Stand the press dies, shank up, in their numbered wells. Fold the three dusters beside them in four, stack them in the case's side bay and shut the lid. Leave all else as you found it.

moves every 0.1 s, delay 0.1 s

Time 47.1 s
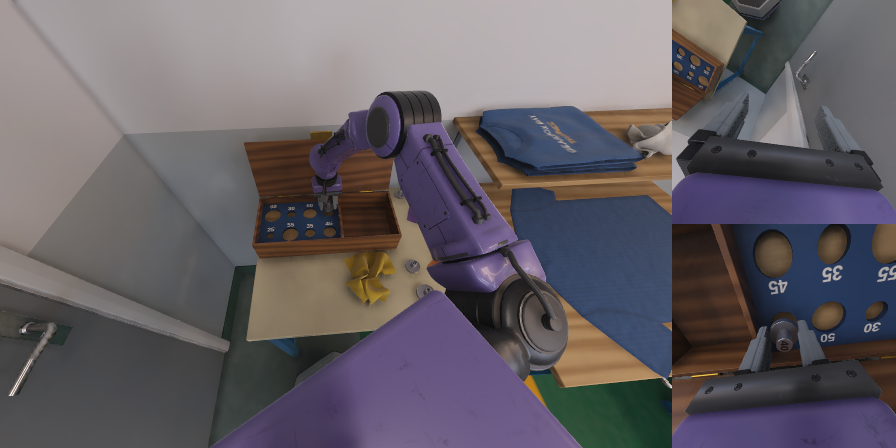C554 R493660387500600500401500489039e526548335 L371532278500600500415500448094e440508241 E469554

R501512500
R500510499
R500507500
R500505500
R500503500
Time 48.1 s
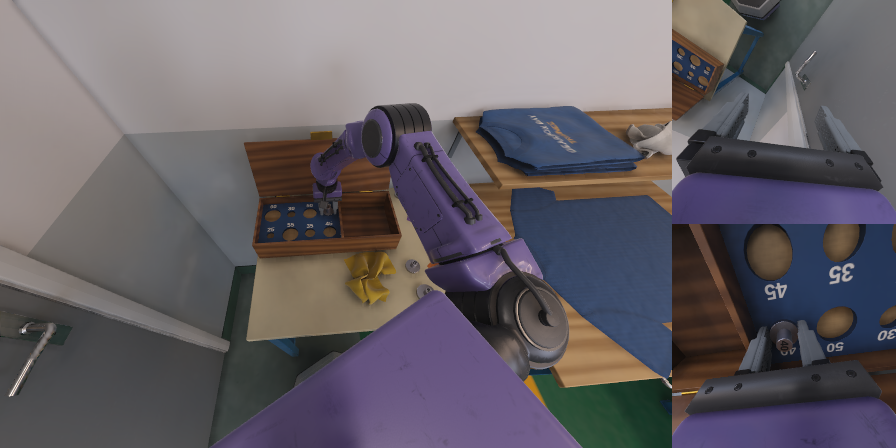C554 R494667387500600500400500491039e525553336 L371532278500600500415500448094e440508241 E469554

hold
hold
hold
R500496499
R500490499e506492500
R500479500e508485498
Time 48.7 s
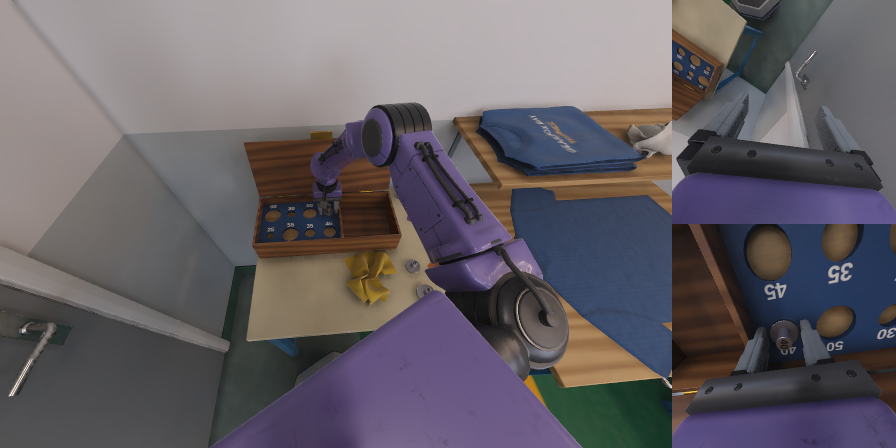C554 R493666387500600500400500492046e525553336 L371532278500600500415500448094e440508241 E469554

R501473500e508481497
R500479500e504485496
R500489500e502493498
Re499500500
R500500500
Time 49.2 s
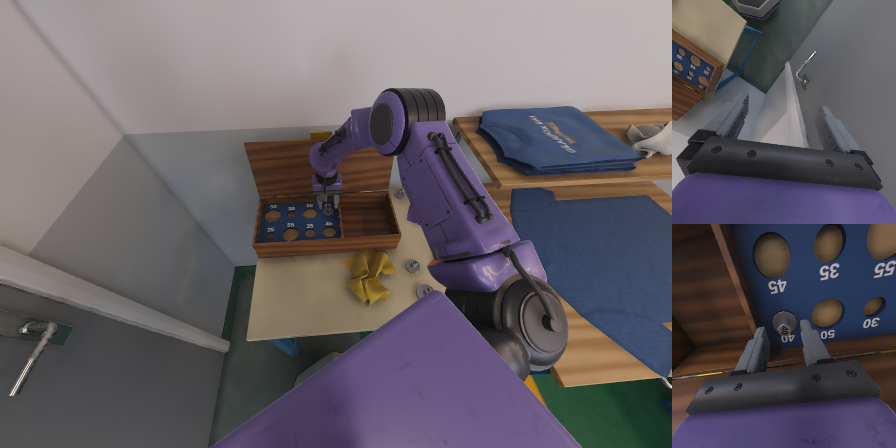C554 R494658387500600500400500492046e527547335 L371532279500600500415500448094e440507241 E469554

hold
R501500499
R505496496
R511491493
R522484487
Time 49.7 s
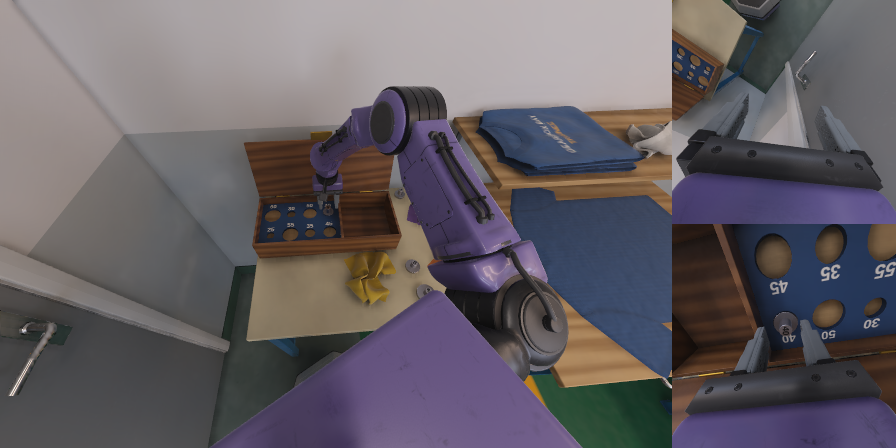C554 R494658387500600500400500492046e528546335 L371532278500600500415500448094e440508241 E469554

R533481480500500500504
R543484473
R549491468499500500507
R552498466499501500500
R553501466
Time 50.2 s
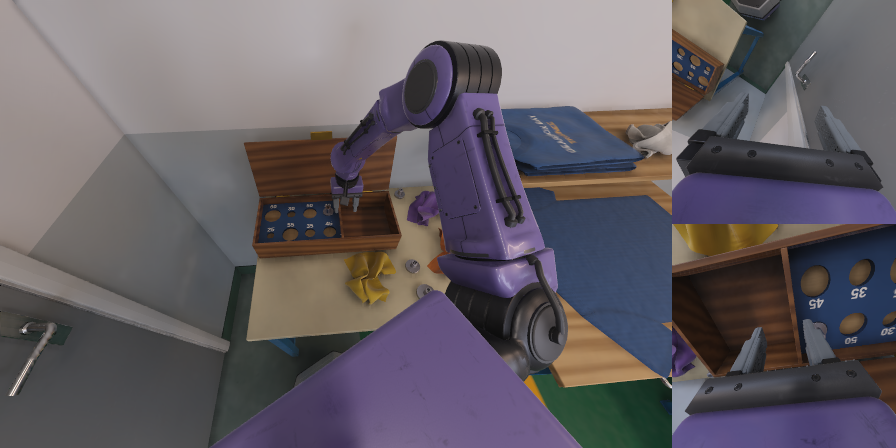C554 R511651376500600500400500492053e537533331 L371532279500600500415500448094e440508241 E469554

R553502466
R553502465499501500505
R552502465
R552502465500501499503
R553502465500501499500
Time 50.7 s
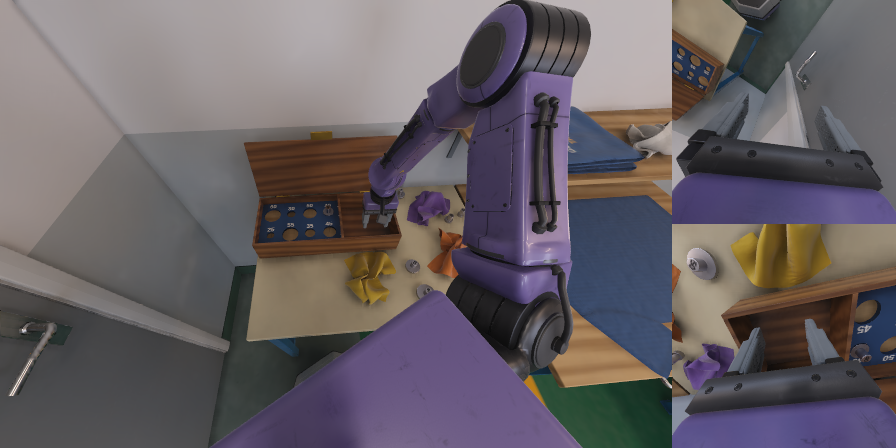C554 R535652361499600500400499493061e550524325 L371532278500600500415500448094e440508241 E469554

R553502466500501499503
R552502466
R551504466499501500500
R547512469
R540521473
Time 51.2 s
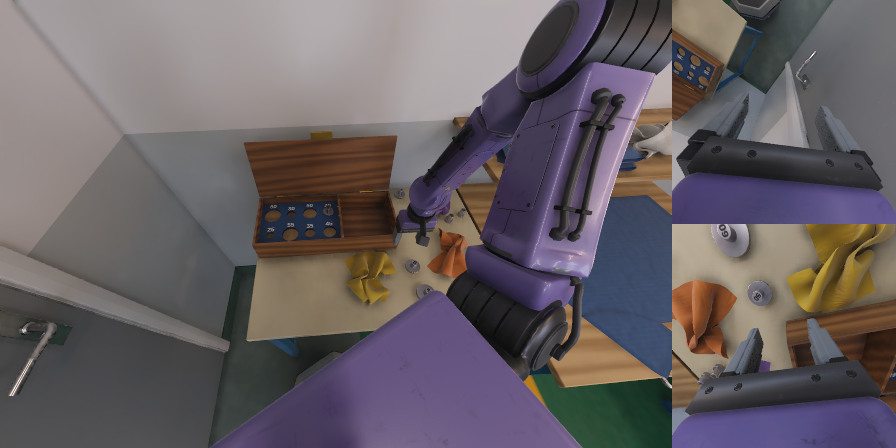C554 R559654345499600500400499495064e563519319 L371533279500600500415500448094e440508241 E469554

R527531482500501499500
R514537489500501499503
R505540495
R501540498
R501537498
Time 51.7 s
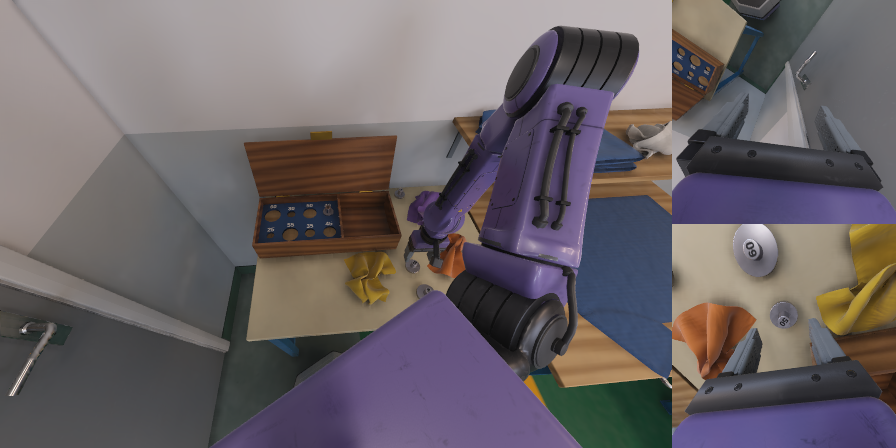C554 R568669338500600500400500496067e568529327 L371532278500600500415500448094e440507241 E469554

R501533498
R500525499
R500517499
R499508500
hold
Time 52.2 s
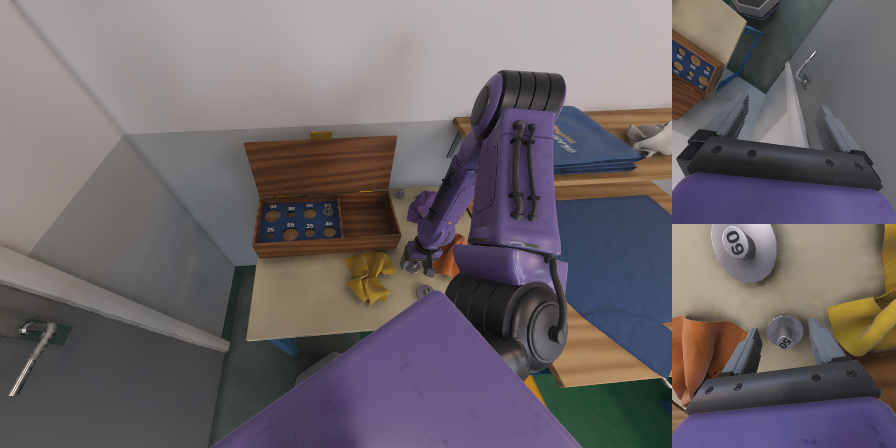C554 R568681338500600500400500496067e566542335 L371532278500600500415500448094e440508241 E469554

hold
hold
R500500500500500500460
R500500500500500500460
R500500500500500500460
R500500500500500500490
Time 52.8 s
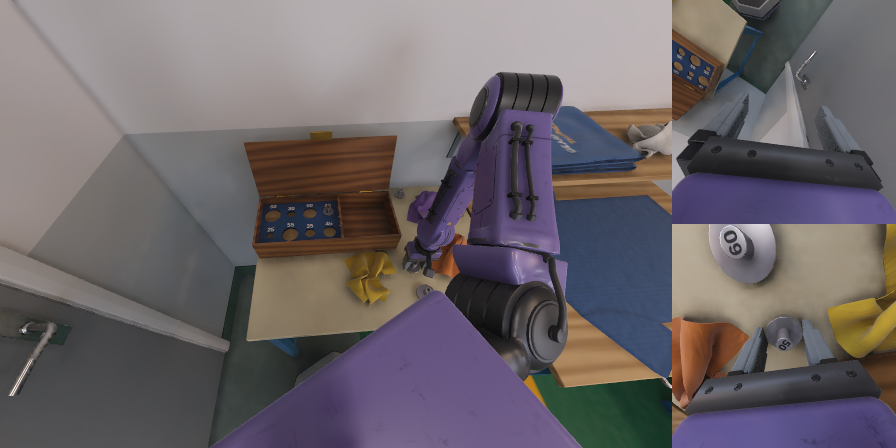C554 R568681338500600500400500496050e566543336 L371532278500600500415500448094e440508241 E469554

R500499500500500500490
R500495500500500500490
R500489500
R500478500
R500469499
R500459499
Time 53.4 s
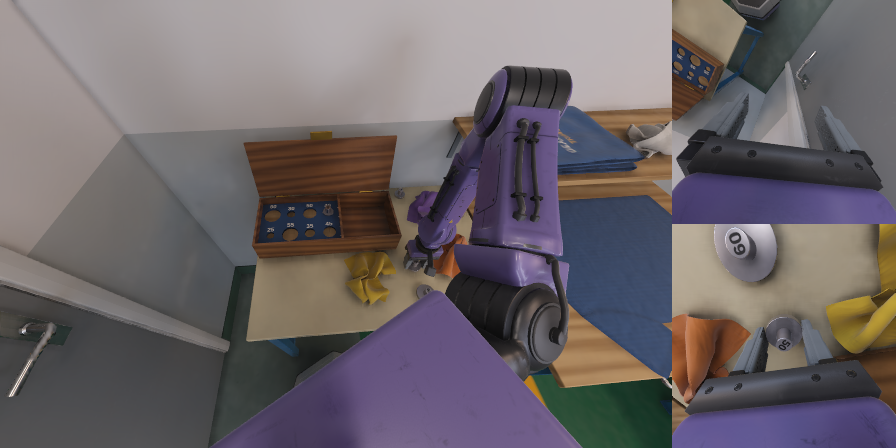C554 R568678338500600500400500496048e566539333 L371532278500600500415500448094e440507240 E469554

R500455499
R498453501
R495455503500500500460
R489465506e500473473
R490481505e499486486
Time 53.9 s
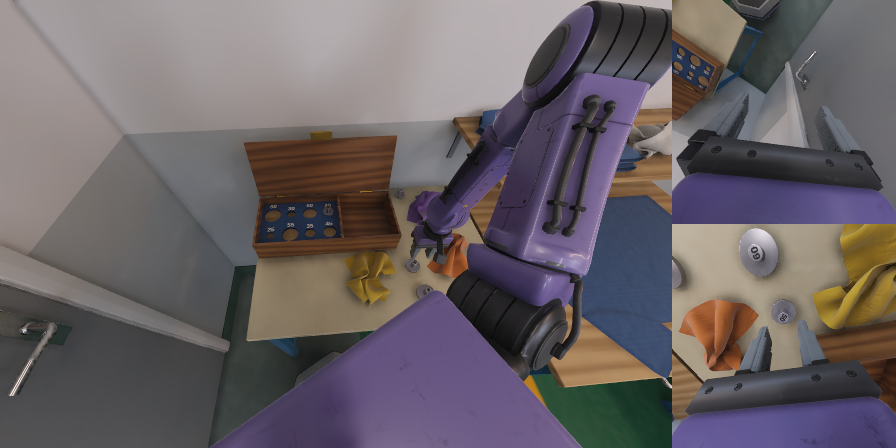C554 R567658338499600500400500496031e568521320 L371532279500600500415500448094e440508241 E469554

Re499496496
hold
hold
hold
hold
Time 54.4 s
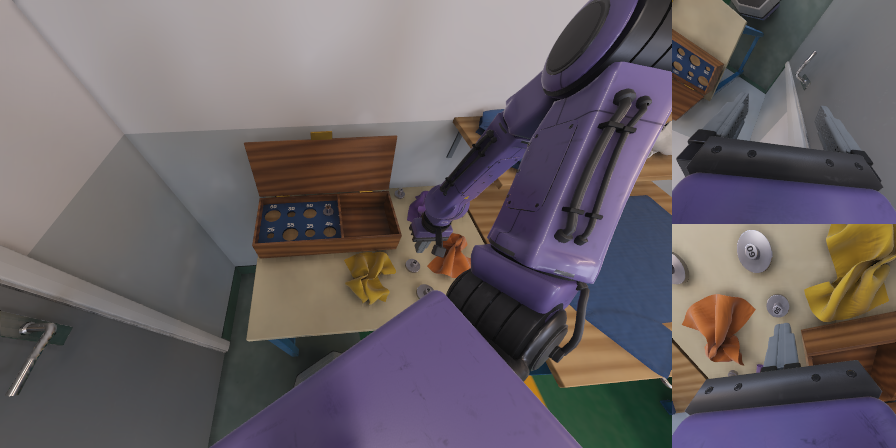C554 R565654339500600500400500496000e568518316 L371533278500600500415500448094e440508241 E469554

R500500499500500500512
R501505499
R502512499500500500540
R504522498500500500529
R506531497500500500526
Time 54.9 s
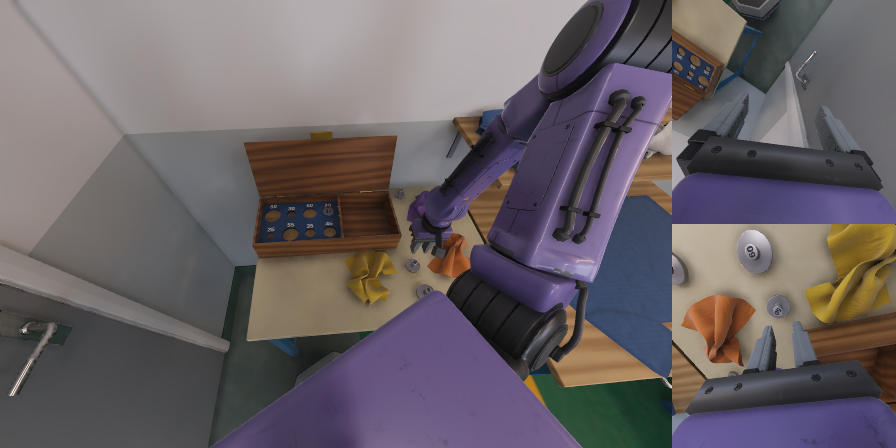C554 R565655340500600500400500496026e568519318 L371533279500600500415500448094e440508241 E469554

R507536496
R507537496
R504535497
R502532498
R501528499
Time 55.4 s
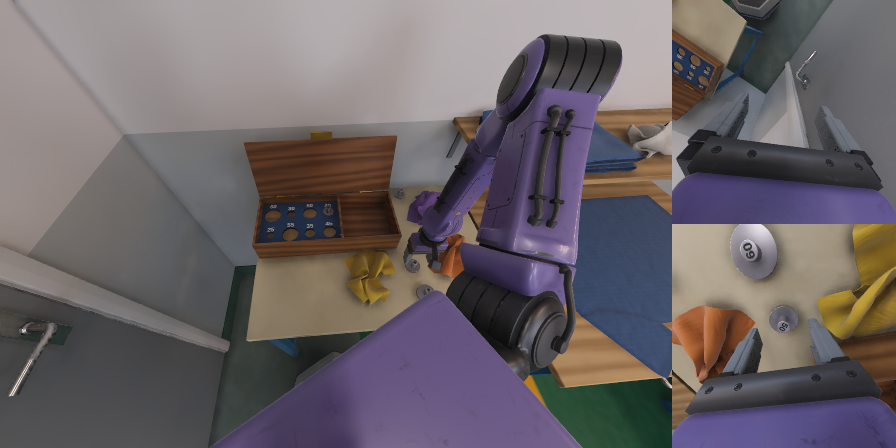C554 R568671338500600500400500496066e567532329 L371532278500600500415500448094e440508241 E469554

R500524500
R500517500
R500511500
R500505500
hold
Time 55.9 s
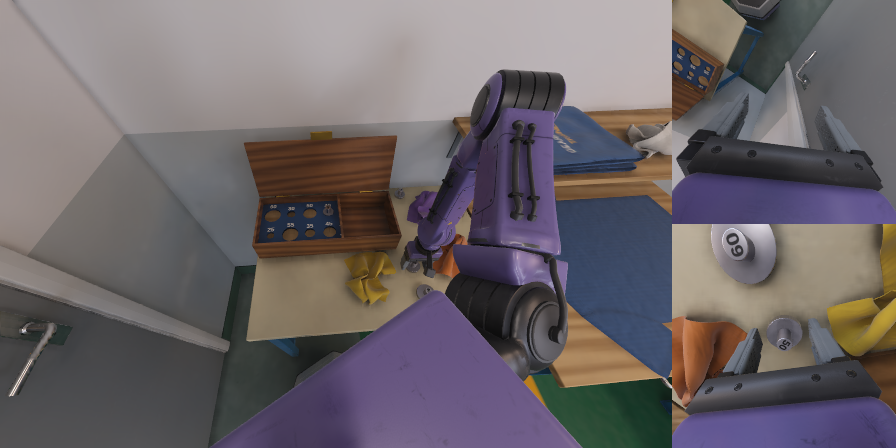C554 R568681338500600500400500496066e566542335 L371532278500600500415500448094e440507241 E469554

hold
R500500500
R500500500500500499460
R500500500500500499460
R500500500500500500460
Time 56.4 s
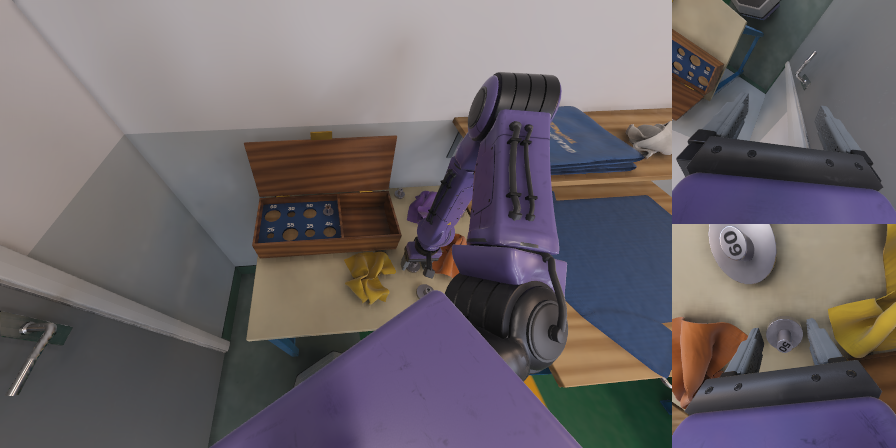C554 R568682338500600500400500496062e565543336 L371532279500600500415500448094e440508241 E469554

R500500500500500500490
R500500500500500500490
R500500500500500500490
hold
hold
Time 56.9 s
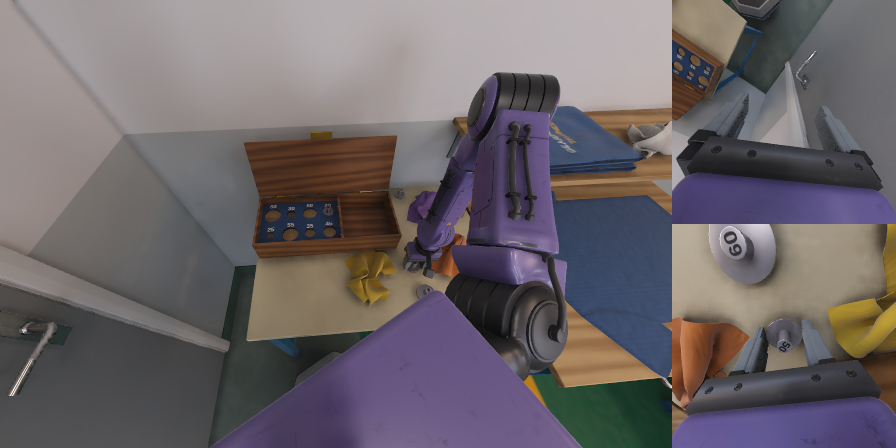C554 R568682338500600500400500496048e565543336 L371532279500600500415500448094e440508241 E469554

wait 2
R500496500
R500492500
R500486500
R500482499
R500479500
R500480499
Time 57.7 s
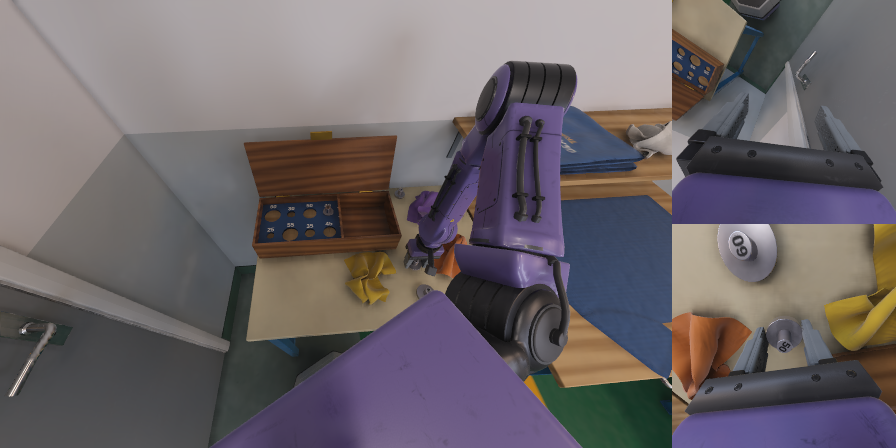C554 R568677338500600500400500496048e566539334 L371532278500600500415500448094e440508241 E469554

R500484500
R500489499
hold
hold
R500499500
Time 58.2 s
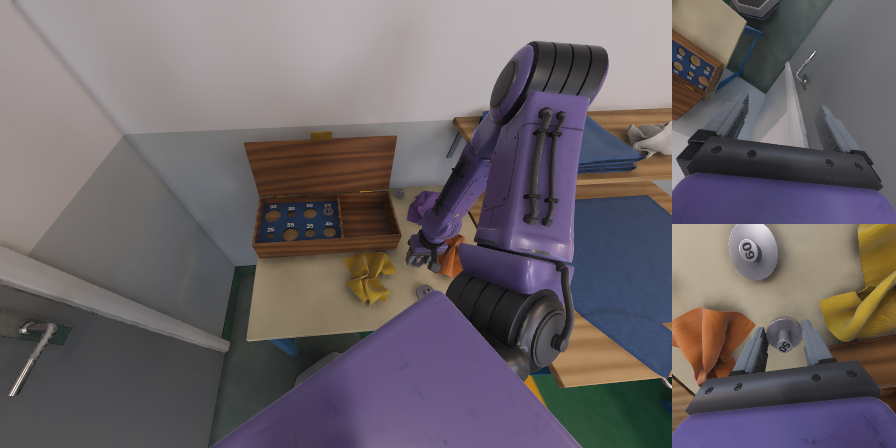C554 R568671338500600500400500496048e566533330 L371532278500600500415500448094e440508241 E469554

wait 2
R500496500
R500492500
R500487500
R499485499
R499486500
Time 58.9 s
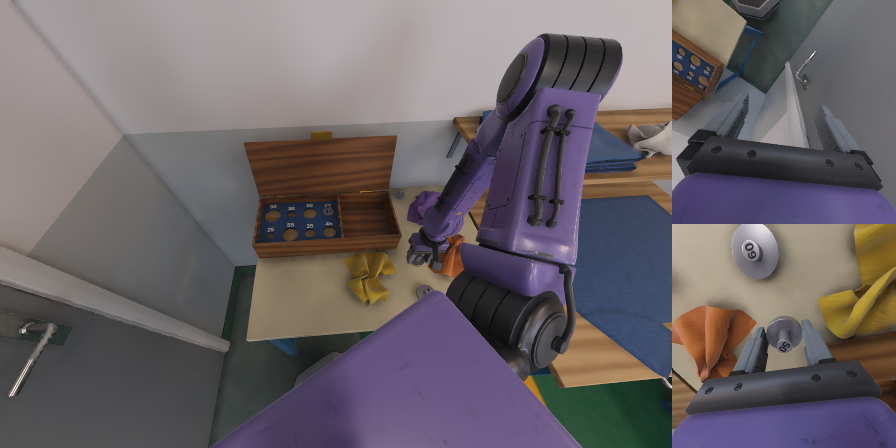C554 R568668338500600500400500496048e567531328 L371532278500600500415500448094e440508241 E469554

R500490500
R500494500
hold
hold
hold
hold
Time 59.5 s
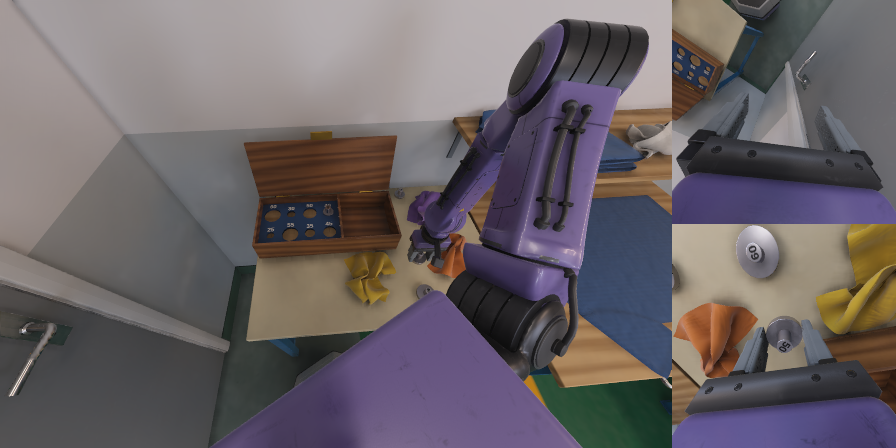C554 R568665338500600500400500496048e567527325 L371532278500600500415500448094e440508241 E469554

R500496500
R500492500
R500488500
R500486499
R500487499
R500490499
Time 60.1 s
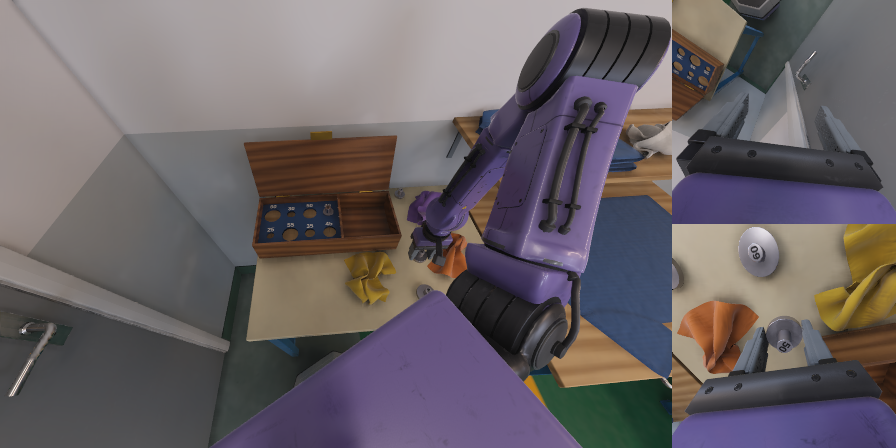C554 R568662338500600500400500496048e568524323 L371532278500600500415500448094e440508241 E469554

hold
hold
hold
R500496500
R499492500
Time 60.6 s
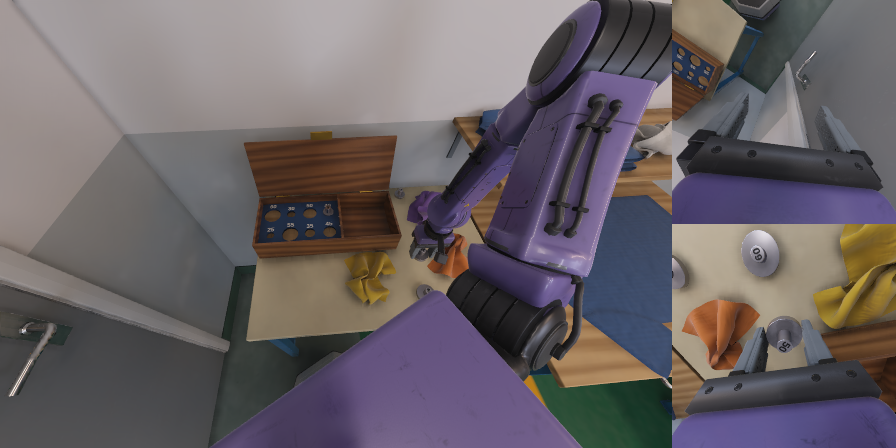C554 R568659338500600500400500496048e568522321 L371532278500600500415500448094e440508241 E469554

R499486500
R500484499
R500486499
R500490500
hold
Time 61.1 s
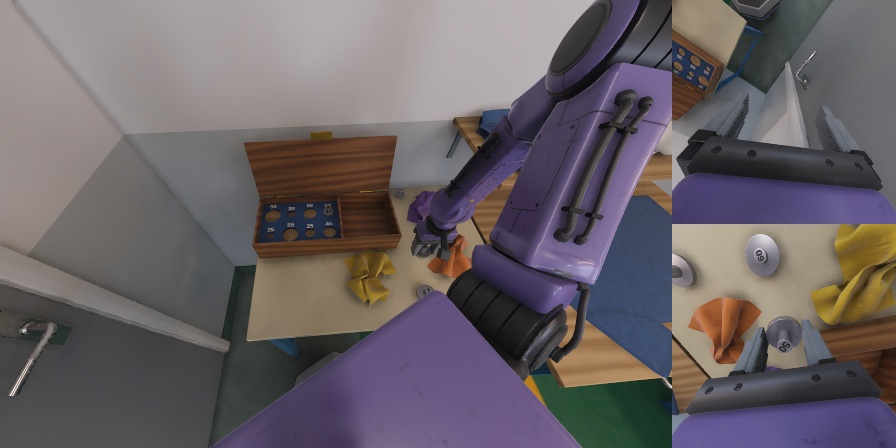C554 R568654338500600500400500496048e569518316 L371532279500600500415500448094e440508241 E469554

R500497500
hold
hold
hold
R496499502
R492499504
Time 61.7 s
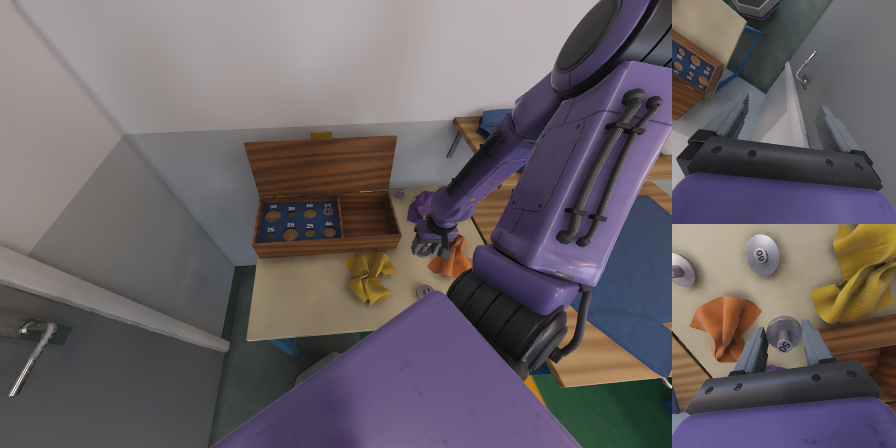C554 R568653338500600500400500496048e569517315 L371532278500600500415500448094e440508241 E469554

R484499509
R477499512500499500500
R470499515
R466499516
R463499518
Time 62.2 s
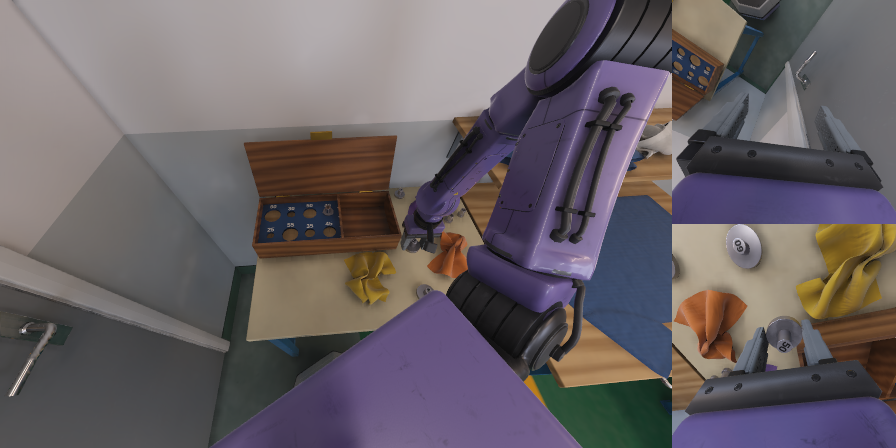C554 R560653342500600500400500496048e564518318 L371532278500600500415500448094e440508241 E469554

R463499519
R463499519500499500500
R464499519e483506507
R464499518
R464498518
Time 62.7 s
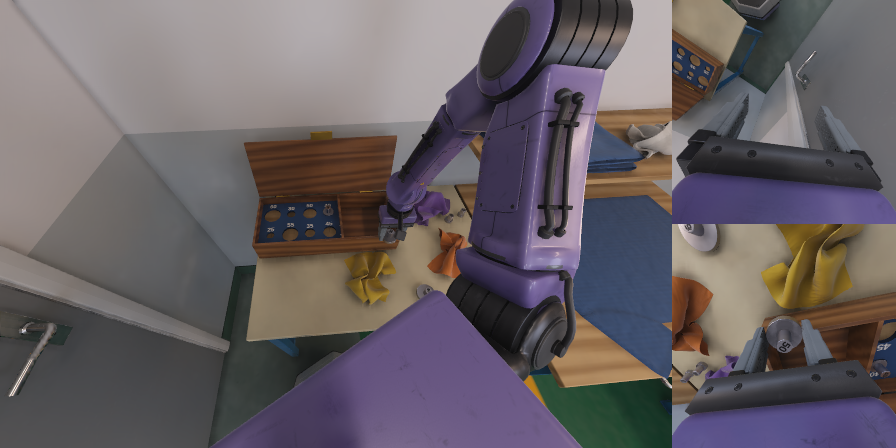C554 R544653350501600500400501495048e553520322 L371532278500600500415500448094e440508241 E469554

R464498518
R463498519501499501500
R463499519
R464499518
R464499518
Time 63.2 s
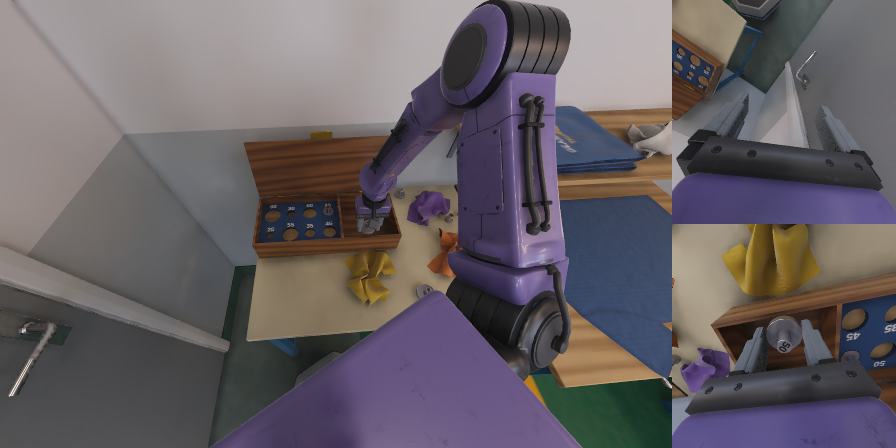C554 R527653359500600500400500494048e545523325 L371532278500600500415500448094e440507241 E469554

R464498519
R463499519500499500500
R464499519
R464499518
R464498518
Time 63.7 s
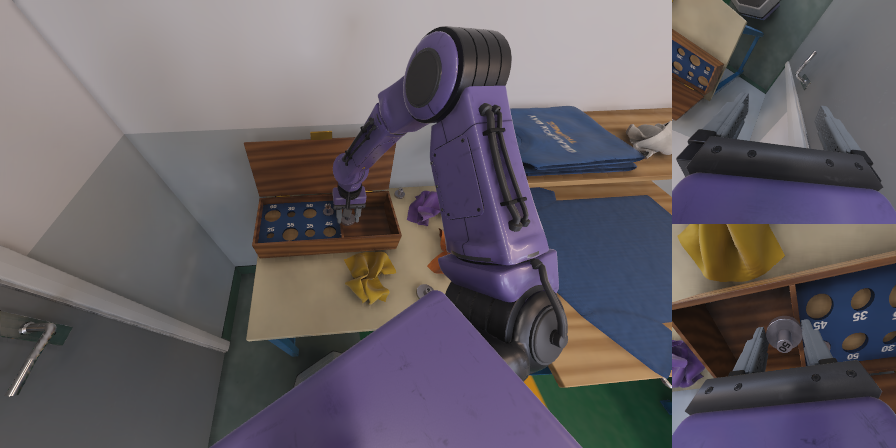C554 R509653369501600500400501493048e536529327 L371532278500600500415500448094e440507241 E469554

R463498518
R463499519
R464499519
R464499519500499501500
R464499519
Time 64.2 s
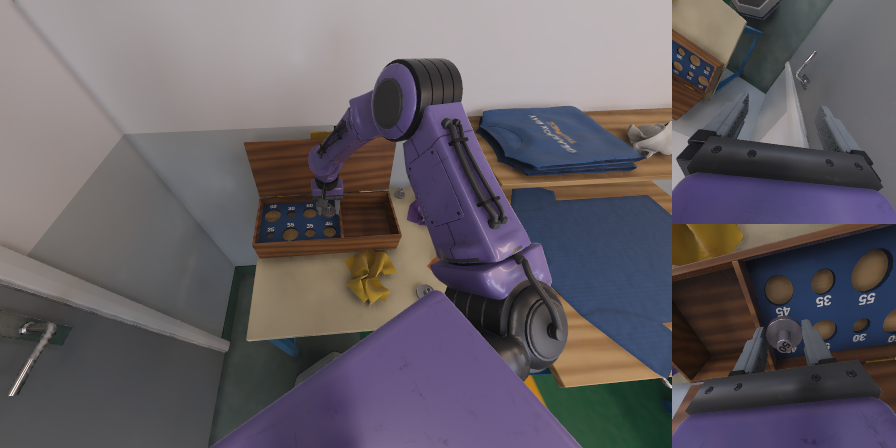C554 R493653377501600500400500493048e527536329 L371532278500600500415500448094e440507241 E469554

R464500518
R466504517501499500500
R470509515
R480516510
R490520505
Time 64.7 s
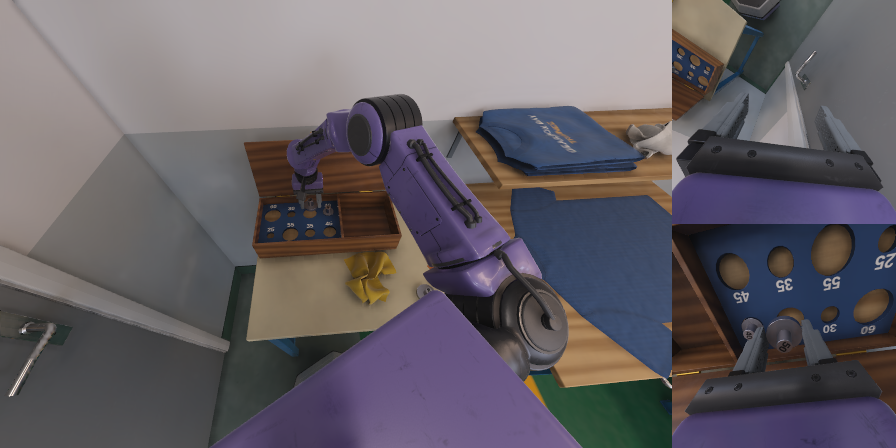C554 R478654384500600500400500492048e519548331 L371532278500600500415500448094e440507241 E469554

R497518501
R500512500
R501505500
hold
hold
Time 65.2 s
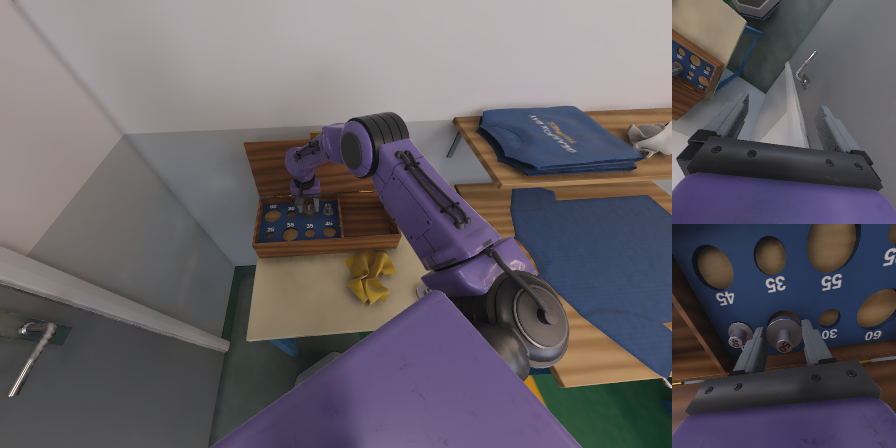C554 R476661386500600500400500491048e516555332 L371532278500600500415500448094e440507241 E469554

R501502500
R501505500
R501509500
R500510499
R500509499
R500507500
